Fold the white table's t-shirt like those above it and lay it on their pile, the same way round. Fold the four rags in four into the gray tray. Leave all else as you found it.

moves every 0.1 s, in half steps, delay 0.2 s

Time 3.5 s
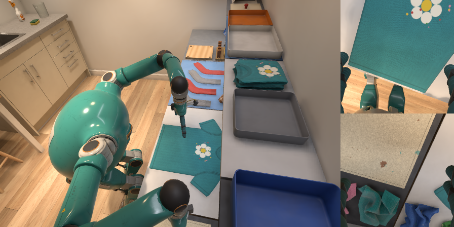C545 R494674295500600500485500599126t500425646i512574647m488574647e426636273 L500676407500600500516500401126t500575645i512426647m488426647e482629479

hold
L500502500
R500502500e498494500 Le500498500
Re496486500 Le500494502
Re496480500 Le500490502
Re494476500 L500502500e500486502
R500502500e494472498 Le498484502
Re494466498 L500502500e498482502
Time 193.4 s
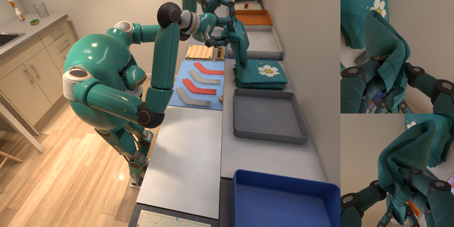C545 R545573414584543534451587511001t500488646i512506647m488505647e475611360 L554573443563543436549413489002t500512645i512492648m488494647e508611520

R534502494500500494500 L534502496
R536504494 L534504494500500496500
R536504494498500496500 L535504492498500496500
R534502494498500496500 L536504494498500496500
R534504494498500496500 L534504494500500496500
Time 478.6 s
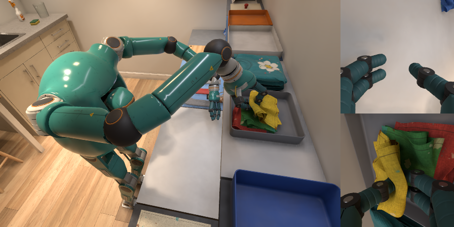C545 R560610366558581502419557517000t500493642i512506644m488506644e466583323 L546697433498574433450441437031t500525645i512477647m488477646e489624508

R498500502502500508500
hold
hold
hold
R500502498
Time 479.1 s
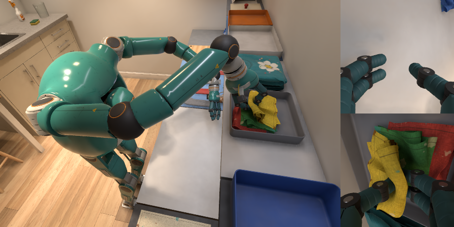C545 R559610366551586503415550517000t500493642i512506644m488506644e468583327 L546697433498574433450441437031t500525645i512477647m488477646e489624508

hold
R496504500
R494506502
hold
R498504502
R498502500
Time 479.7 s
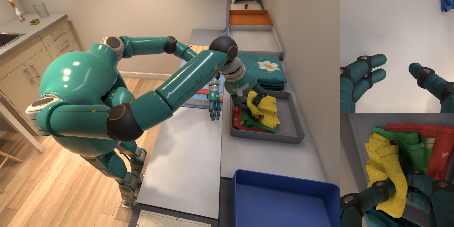C545 R558611366551586503415550517000t500493642i512506644m488506644e467583326 L546697433498574433450441437031t500525645i512477647m488477646e489624508

hold
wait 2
Rt500518490i500485493m500486493
Rt500503497i500499498m500500498
Rt500485503i500516502m500516502
Rt500478503i500521502m500521502
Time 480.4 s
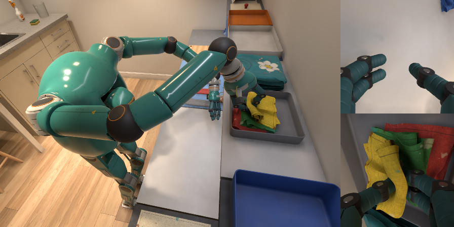C545 R558612366551586503415550517000t500493642i512506644m488506644e467583326 L546697433498574433450441437031t500525645i512477647m488477646e489624508

Rt500478503i500522502m500521502
Rt500488501i500511501m500511501
Rt500497500
hold
Rt500501500
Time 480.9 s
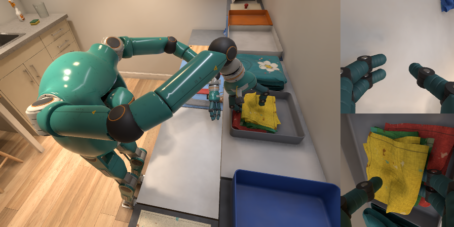C545 R558612366551586503415550517040t500471645i512528647m488528646e467583326 L546697433498574433450441437031t500525645i512477647m488477646e489624508

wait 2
R496496502
R494492502
R488486501500500498500i500499500
R484484503498500496500
R480482503498500492500
R478482503499500490500
R476480503499500490500
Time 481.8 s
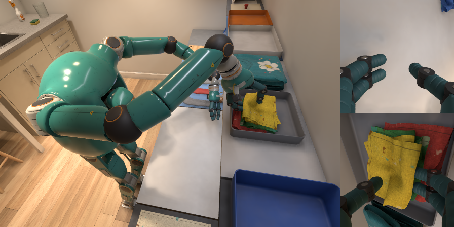C545 R556609367553585503416551517039t500471645i512528647m488528646e466582324 L546697433498574433450441437031t500525645i512477647m488477646e489624508

R476478501499500490500
R478478499497500490500
R480480497497500488500
R480480495499500488500
R484482493499500490500e483488479
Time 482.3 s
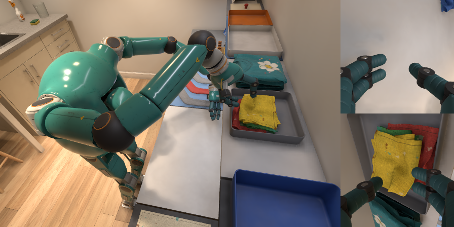C545 R550603367561579501421560516039t500471645i512528647m488528646e462580317 L546697433498574433450441437031t500525645i512477647m488477646e489624508

R488486495498500494500
R492490496498500496500
R496494498
hold
hold
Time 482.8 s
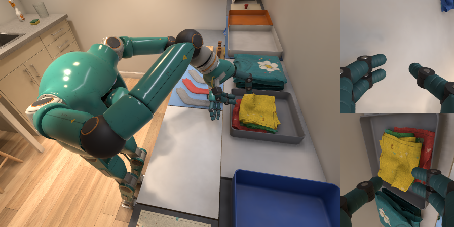C545 R546599366567574500427566515039t500471645i512528647m488528646e458578312 L546697433498574433450441437031t500525645i512477647m488477646e489624508

hold
R506496502
R512494505
R518490509500500502500
R523488511502500504500
R527488514502500504500
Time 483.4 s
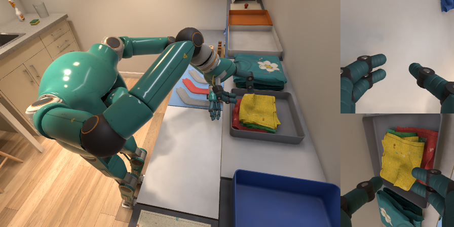C545 R548598366567574500427566515039t500471645i512528647m488528646e460577315 L546697433498574433450441437031t500525645i512477647m488477646e489624508

R531490514500500504500
R533490514500500504500
R533492514502500504500
R533496512502500504500
R535496512502500506500
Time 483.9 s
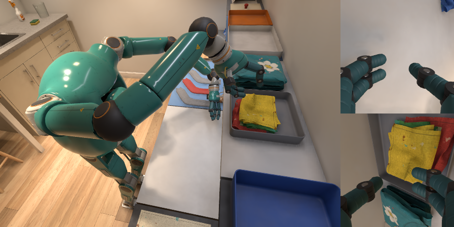C545 R555595369564577500424563515039t500471645i512528647m488528646e464576323 L546697433498574433450441437031t500525645i512477647m488477646e489624508

R539500510502500506500
R543504511502500506500
R543508511502500508500
R539508510502500508500
R532508508502500506500
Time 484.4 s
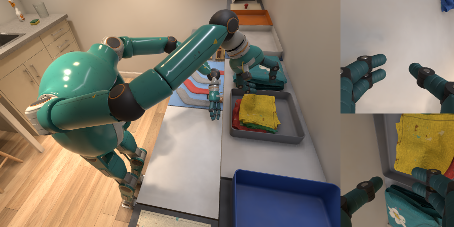C545 R565595372559580502420558516039t500471645i512528647m488528646e469575338 L546697433498574433450441437031t500525645i512477647m488477646e489624508

R518514505502500506500e498494598
R504524502500502506500e499504546
R496530500500502506500
R490534499
R484532503
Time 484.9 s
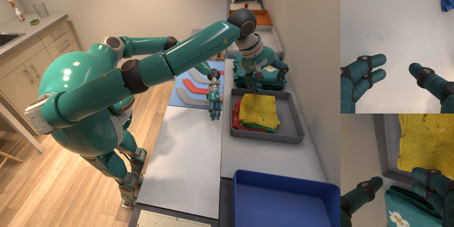C545 R571598375554584503416552516039t500471645i512528647m488528646e470575361 L546697433498574433450441437031t500525645i512477647m488477646e489624508

R478528505
R478526507
R482526507
R486526505
R492522502
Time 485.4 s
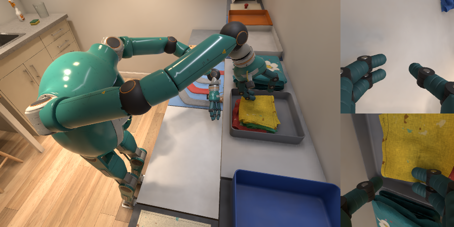C545 R566607376552585503416551517039t500471645i512528647m488528646e471580344 L546697433498574433450441437031t500525645i512477647m488477646e489624508

R496516500
hold
R498502500
hold
hold
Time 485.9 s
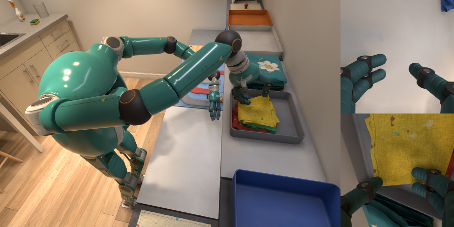C545 R564612377552585503416551517039t500471645i512528647m488528646e471583339 L546697433498574433450441437031t500525645i512477647m488477646e489624508

hold
hold
R500492500
R500484500
R498476500500500498500
R496470500
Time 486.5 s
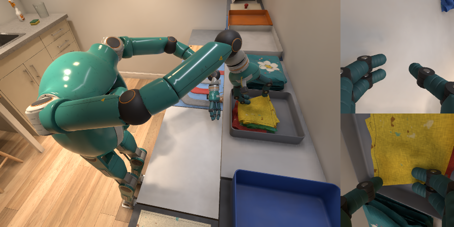C545 R564611377552585503416551517039t500471645i512527647m488528646e471582339 L546698433498574433450441437031t500525645i512477647m488477646e489624508

R492466496498500494500
R488466493498500492500
R481468487499500490500
R471470484499500488500
R465474480497500488500
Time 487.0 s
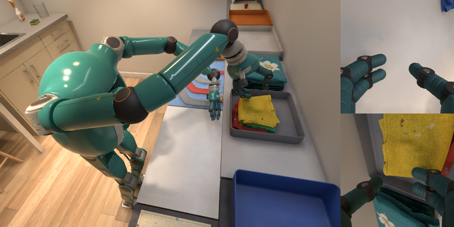C545 R561602375557582502419556516039t500471645i512527647m488528646e469578335 L546697433498574433450441437031t500525645i512477647m488477646e489624508

R465478480497500490500
R465484480499500490500
R467488480499500490500
R467488480498500492500
R465488480498500492500e474490460
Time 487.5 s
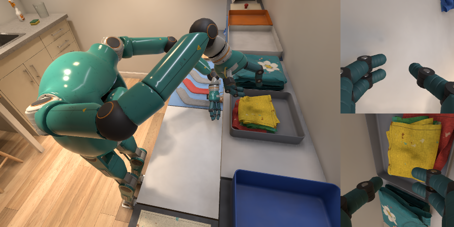C545 R552596370566575501426565515039t500471645i512527647m488528646e463577320 L546698433498574433450441437031t500525645i512477647m488477646e489624508

R465490478498500492500
R465492476498500494500
R467496478498500494500
R471498480498500494500
R477498485498500496500
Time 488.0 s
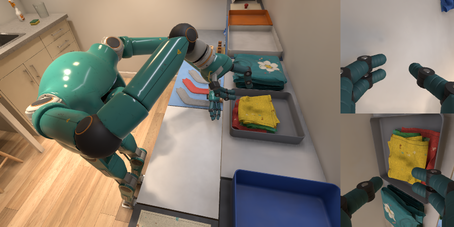C545 R544593364571571499430570514039t500471645i512527647m488528646e457576312 L546697433498574433450441437031t500525645i512477647m488477646e489624508

R485498489
R492500496500500498500
hold
hold
hold
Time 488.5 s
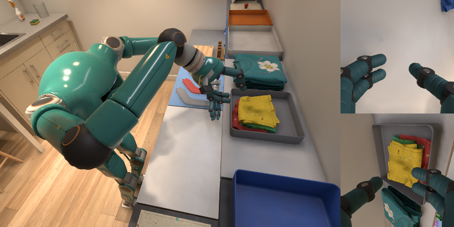C545 R539593361573568499433573514039t500471645i512527647m488528646e453577306 L546697433498574433450441437031t500525645i512477647m488477646e489624508

R492502500 L498498500500496502500t500498500i500502500m500501500
R482502499500500502500 L496494500500492506500t500491498i500507498m500506499
R470504496 L492490500499488510500t500497499i500503499m500502500
R460508494498502502500 L490486499497482512500t500490497i500508498m500508498e497480514
R452514493498502504500 L488486497497478516500t500503501i500498501m500499501
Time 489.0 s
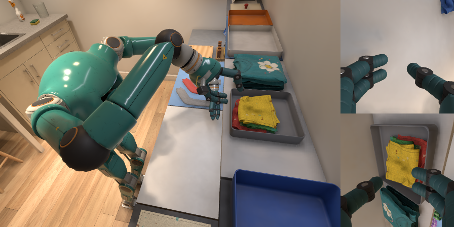C545 R537593361573569499432572514039t500471645i512527647m488528646e452577305 L546697433499574432454440435023t500520645i512481646m488479646e489623509

R450516493 L486484499497476518500i500497501
R452520493500502504500 L486484497497476518500
R456522491 L486484499495476520500
R461524490498502504500 L488484497495476520500
R465528488498502504500 L488486499497476518500
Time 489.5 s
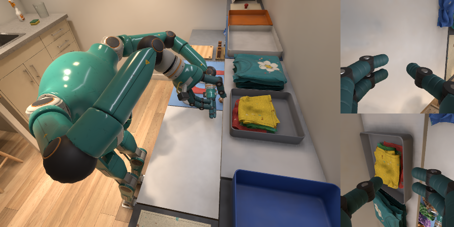C545 R523598359571570497431571514039t500471645i512527647m488528646e445577298 L542692433502571430481432430025t500522645i512480646m488480647e487617514

R467532488500502504500 L488486497497480516500
R469538488500502504500 L488486497495482516500
R469546488498502506500 L488486497495482516500
R471550488498502506500 L490488499495482516500
R473554486 L490488499495482516500
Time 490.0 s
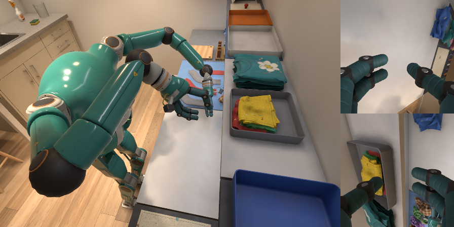C545 R515606356569572495429569515039t500471645i512527647m488528646e441579294 L539688432505570428504428430026t500522645i512479646m488479647e486614516

R475558485500502504500 L490488499495482516500
R479558485500502506500e485514485 L490486497495484516500
R485558487498502506500 L492488500495484516500
R489556487498502504500 L490488499497482514500
R493556486498502504500 L490488499497482514500
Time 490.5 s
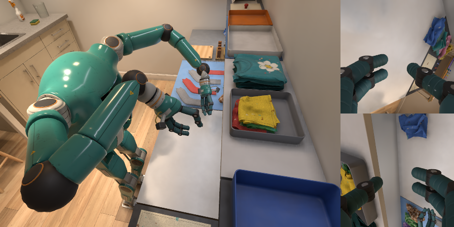C545 R508623352565575492426565515039t500471645i512527647m488528646e437585289 L536685432507567426528428437026t500522645i512479646m488479647e484610520

R497554484500502504500 L490488497495484516500
R497556486500502506500 L490488497493486516500
R497556488498500506500 L492488500495486516500
R499558488498500504500 L492488500495484516500
R499558488500502504500 L490490497495484516500
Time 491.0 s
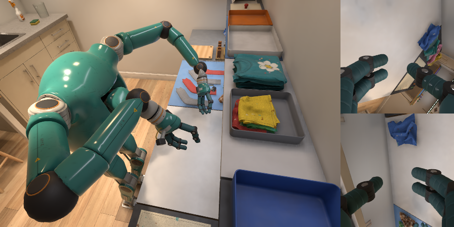C545 R506637348562578491424563516039t500471645i512527647m488528646e436590287 L534682431509565425545430445026t500522645i512479646m488479647e483607521

R499558488500502506500 L488490497493484516500
R499558488500502506500 L492488500493484516500
R499558488498502504500 L492488500495486516500
R497556488498502504500 L490488497495486516500
R499554488500502504500 L488488497495484516500
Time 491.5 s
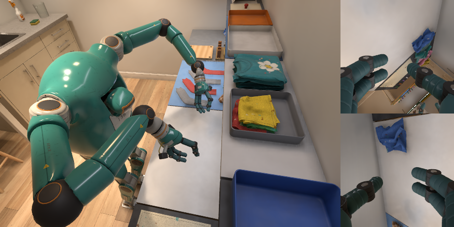C545 R506653345558580489421559516039t500471645i512527647m488528646e436598285 L532679431511563423563436456026t500522645i512479646m488479647e481605523

R503552486500502504500 L490488499493484518500
R509552484498502506500 L490486499493484520500
R515554483 L490486499493484520500
R523554481498502504500 L490486497491484520500
R527552480498502506500 L488488499493484520500
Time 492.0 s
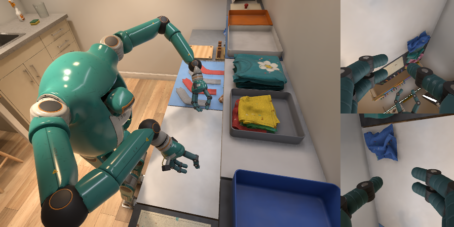C545 R507669341555583487419556516039t500471645i512527647m488528646e436606285 L528674430513560421580446472026t500522645i512479646m488479647e479601525

R531550480 L488486499493484520500
R533546480498502504500 L488484497493484520500
R535544480498502504500 L488486497491484522500
R535538482500502504500 L488484499491484522500
R535536480498502506500 L488486499491484524500
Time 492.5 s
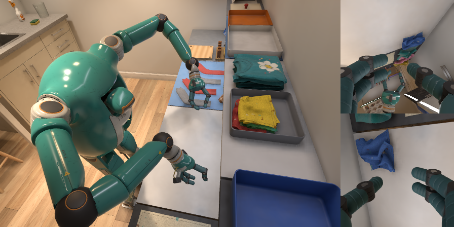C545 R515681336551585485417553517039t500471645i512527647m488528646e439612287 L526671430514557419590460487026t500522645i512479646m488479647e477599527

R537532482498502506500 L488484497491484524500
R539528482498502504500 L488484497491484524500
R541526482498502504500 L486484499491484525500
R543526482498502506500 L486484499491484525500
R541522484 L488486499493486522500
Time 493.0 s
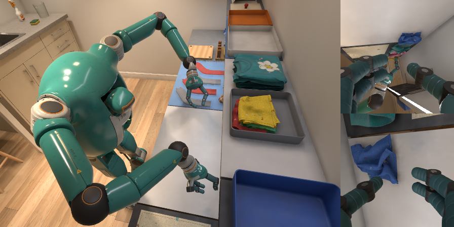C545 R525690331546587482415549518039t500471645i512527647m488528646e444616292 L522667429515553417598480504026t500522645i512479646m488479647e475597529

R539518484498500504500 L488486497493488520500
R529512488 L490490497493490516500
R520508493500500502500 L494492500495492510500
R510504497
L500498500500500502500
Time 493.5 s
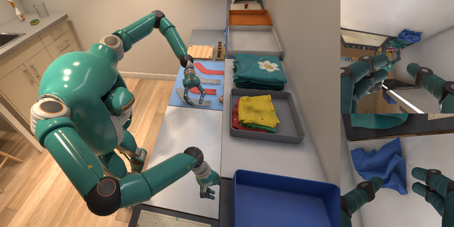C545 R534695327543588481413546517039t500471645i512527647m488528646e450620298 L519663429515550415598499518026t500522645i512479646m488479647e472596531

hold
hold
R500498500 L500498500
R500494500 L500496500
Re507496488 L500496500e504494502
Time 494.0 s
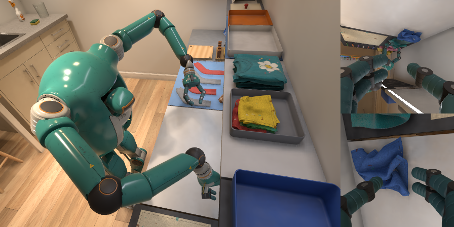C545 R535696327543588481413546517039t500471645i512527647m488528646e451620298 L519663429515550415598500518026t500522645i512479646m488479647e473595531

R500496500e511504481 Le506498504
Re513518475 L498502500500500500500e506508508
Re512516473 Le499506512
R500494500e511520477 L500496500e497512510
R502496500e509522480 Le496514508
